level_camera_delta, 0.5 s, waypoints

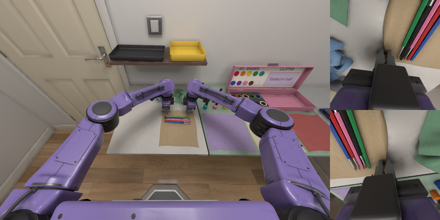R 157 576 471, 0 100 0, 3 0 100, 10. L 8 576 478, 0 100 0, -4 0 -100, 10. Base. Head 0 50. Camera 590, 0 76 64, 100 0 0

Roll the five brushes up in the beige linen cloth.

R500502500500500500492 L499503500500500500492 B500500500
